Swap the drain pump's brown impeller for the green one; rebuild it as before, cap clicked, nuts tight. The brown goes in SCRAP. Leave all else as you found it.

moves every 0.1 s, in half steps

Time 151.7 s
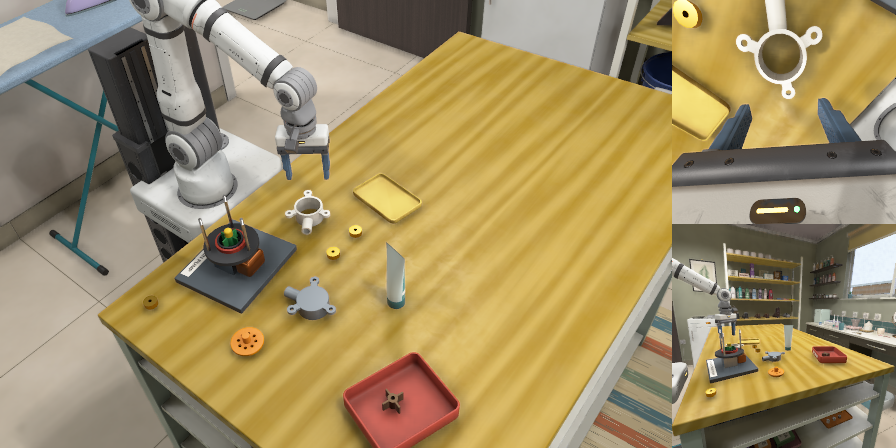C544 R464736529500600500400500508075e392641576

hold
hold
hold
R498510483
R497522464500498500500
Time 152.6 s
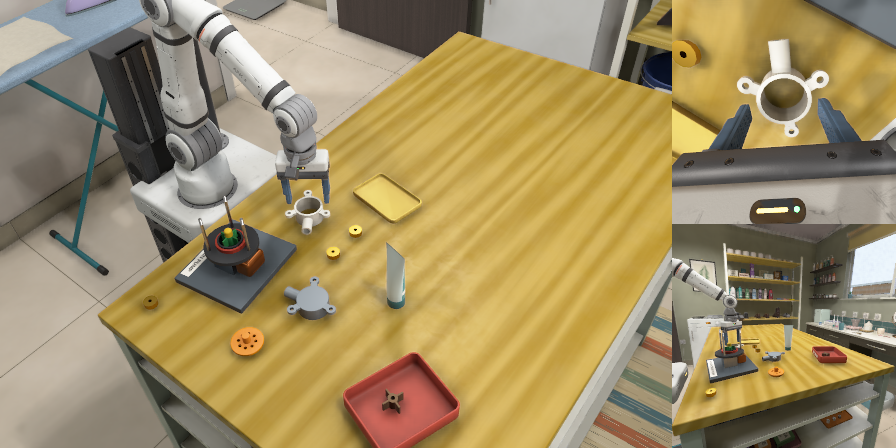C544 R463746518500600501400500507075e400642569

R500536500
R500526502
R500514500
hold
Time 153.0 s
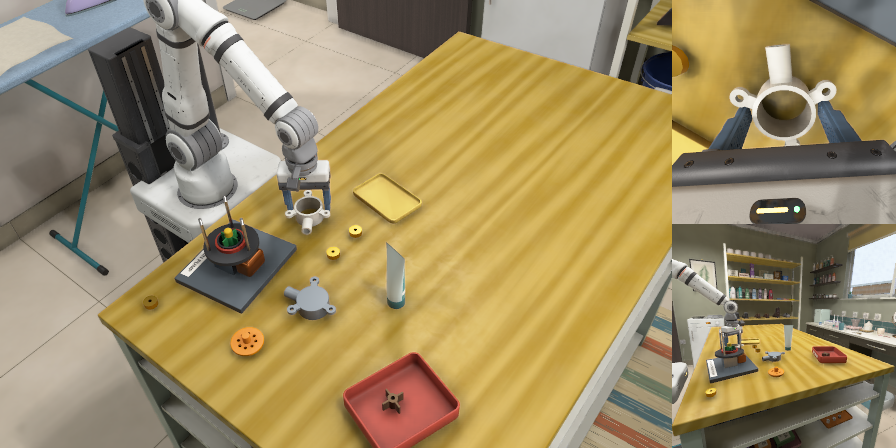C544 R463752518500600500400500507075e402643567

hold
R500498500500500500460
R500500500500500500460
R500500500500500500460
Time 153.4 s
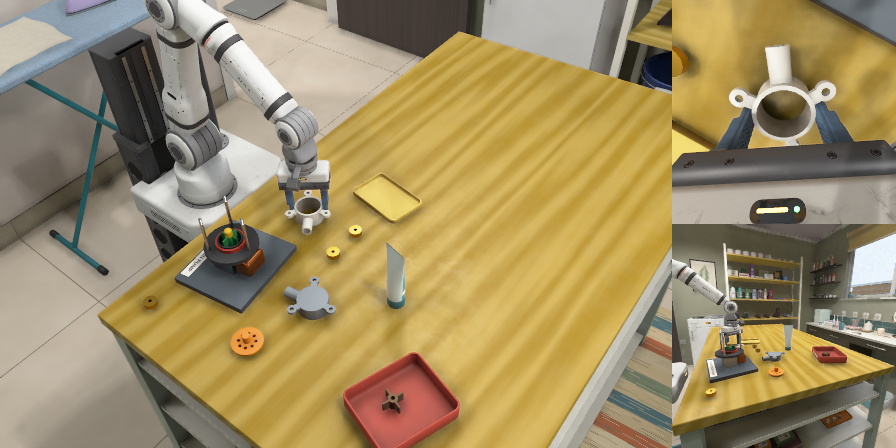C544 R463752518500600500400500507064e402643567

R500500500500500500490
R500500500500500500490
R500500500500500500490
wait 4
R500492500
R500478500
R498450500
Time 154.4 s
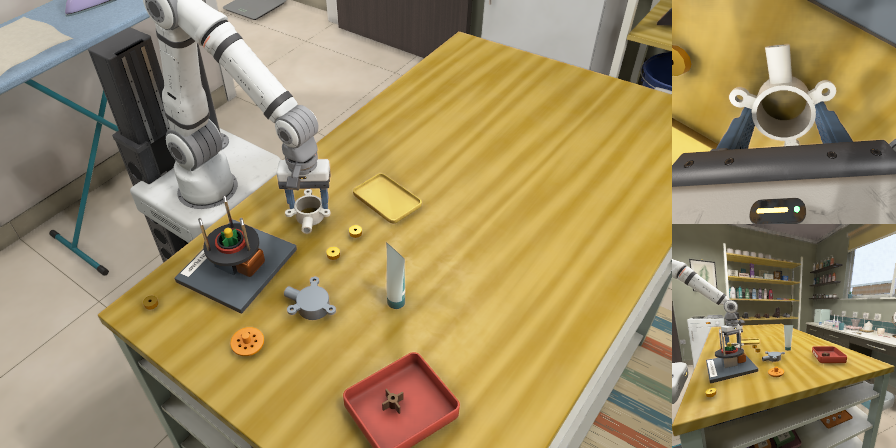C544 R463750518500600500400500507064e402642568

R496424499
R495402497
R491394494
R485392488
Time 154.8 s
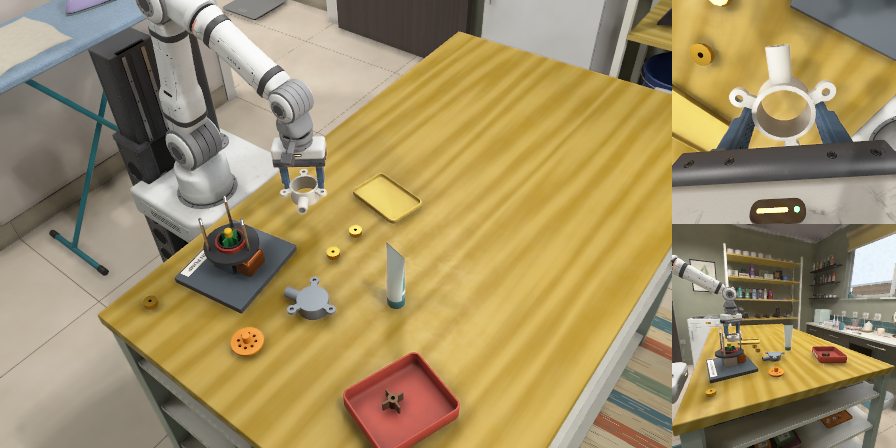C544 R462732517500600500400500507064e395641573

R478392482
R470396474
R463402466
R452414455
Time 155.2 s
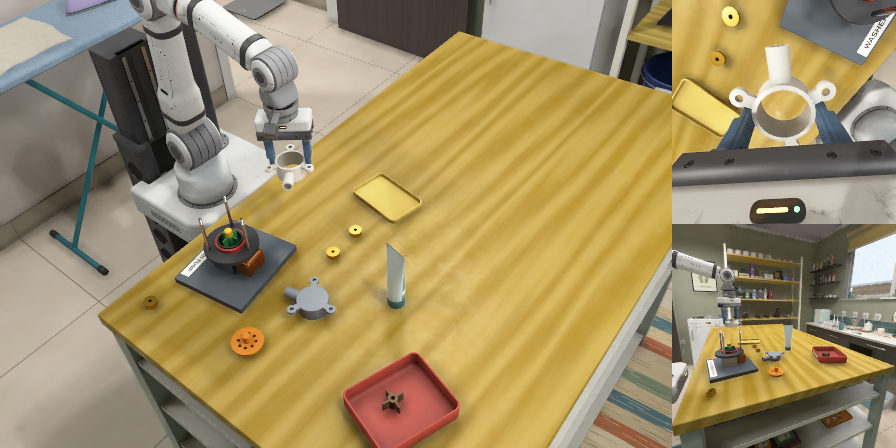C544 R457712512500600500400500507064e391641577

R442426446
R430446436
R425466431
R419488428
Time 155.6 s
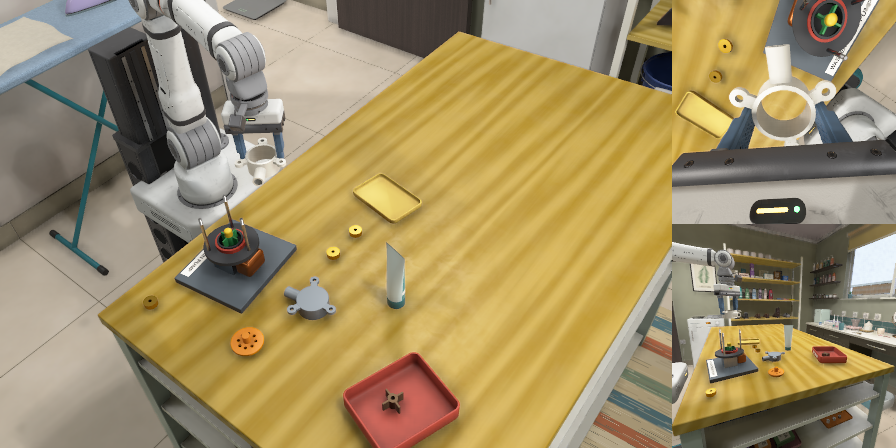C544 R444700500501600501400501507064e390641576

R419506428498500501500
R423524429
R432536437
R448538452
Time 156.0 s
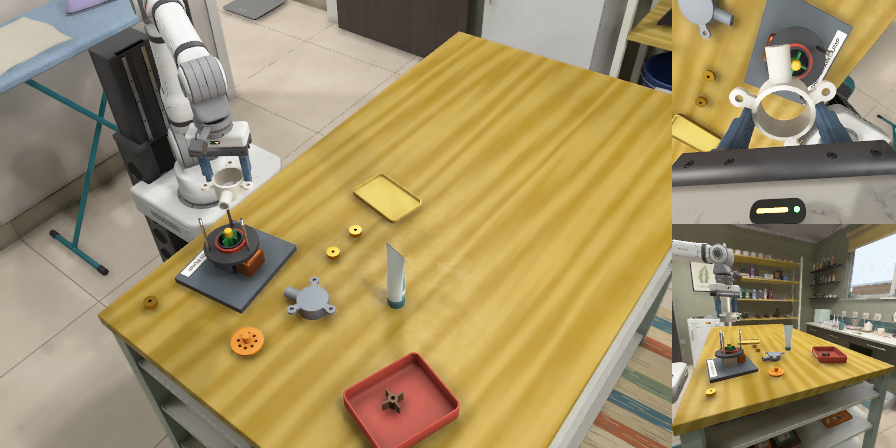C544 R429703486501600500400501507064e392641572

R468532471
R487520486
hold
hold
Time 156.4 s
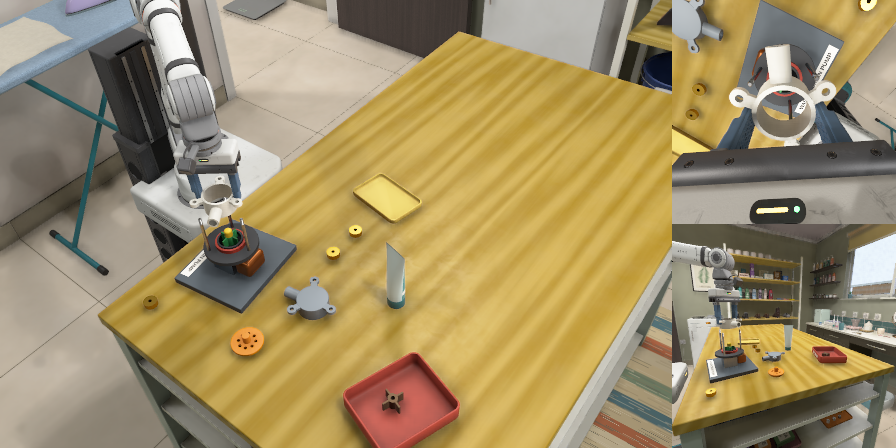C544 R425708482500600500400500507064e392642569

hold
R500510502
R498522501
R498534501
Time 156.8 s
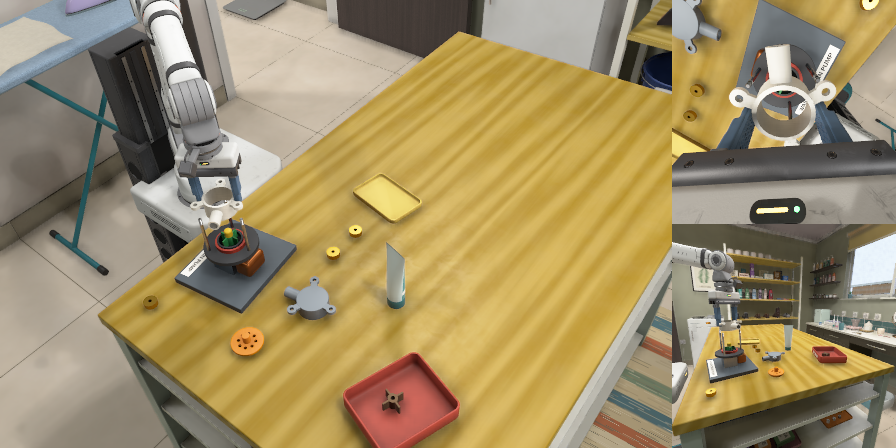C544 R424710482500600500400500507064e392642569

R500542500
R500544500
R500542498
R500534500
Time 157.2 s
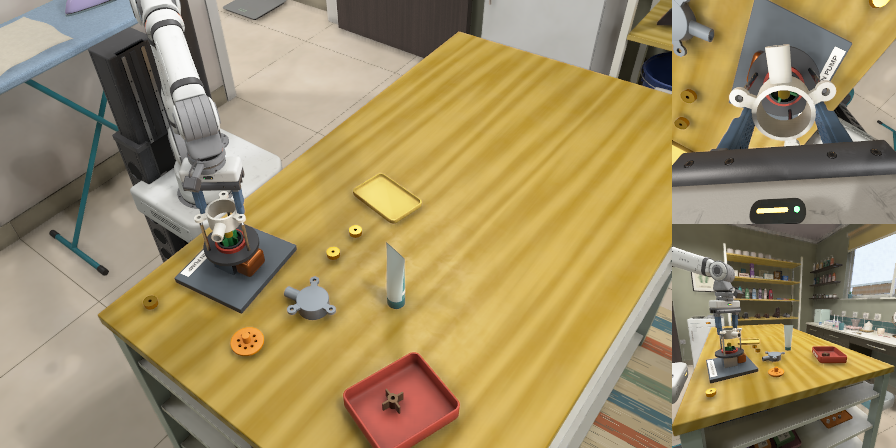C544 R424719482500600500400500507064e392642568

R500524500
R500512500
R500504498
hold
R502500500
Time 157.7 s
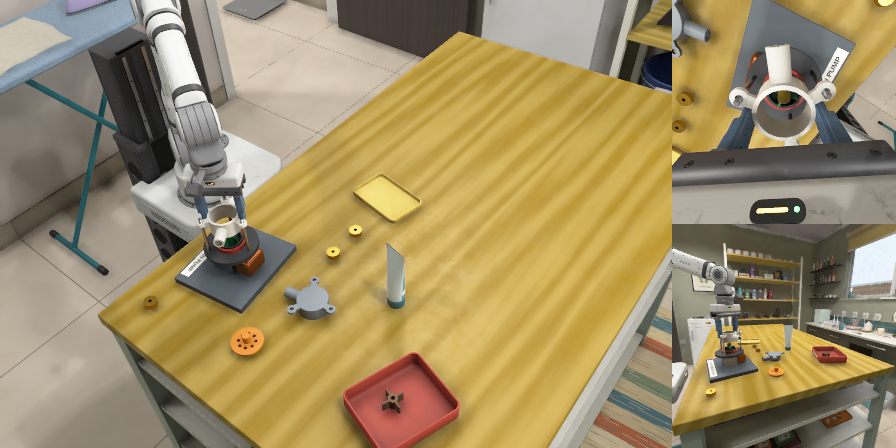C544 R425721482500600500400500507064e393642567

R500500502
R498502501
R498506500
R500510498
